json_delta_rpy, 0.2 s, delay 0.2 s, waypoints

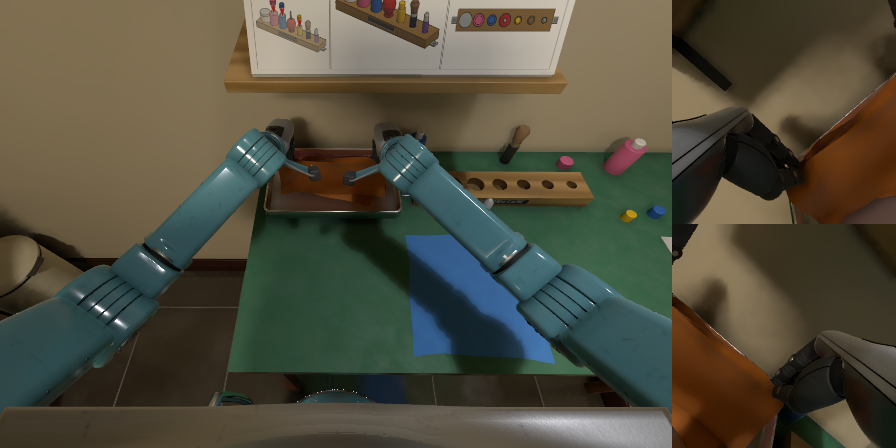R 620 -93 862, 31 0 -95, 95 -2 31, 0, tips 15 47 122, 22 54 126, 4 55 123. L 632 105 861, 31 0 -95, -95 0 -31, 0, tips 17 -33 124, 21 -47 125, 4 -45 124. Base. Head 0 57. Camera 134 0 1361, 54 0 -84, 0 -100 0

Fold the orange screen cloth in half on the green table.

{"right": {"position": {"x": -36.1, "y": 0.1, "z": 18.1}, "rotation": {"roll": 0.0, "pitch": -0.1, "yaw": -0.1}, "thumb": {"thumb_x": 5.1, "thumb_y": 26.9, "thumb_z": -15.2}, "index": {"index_x": -2.9, "index_y": -24.9, "index_z": -13.0}, "middle": {"middle_x": 0.5, "middle_y": -3.3, "middle_z": -2.3}}, "left": {"position": {"x": -35.7, "y": 1.1, "z": 19.0}, "rotation": {"roll": 0.0, "pitch": 0.6, "yaw": 0.0}, "thumb": {"thumb_x": 1.8, "thumb_y": -33.3, "thumb_z": -15.6}, "index": {"index_x": -4.2, "index_y": 23.6, "index_z": -12.9}, "middle": {"middle_x": 1.9, "middle_y": 10.3, "middle_z": -6.4}}, "base": {"forward": -0.1, "left": 0.1, "turn_left": 0.0}, "head": {"pan": 0.1, "tilt": 0.0}}
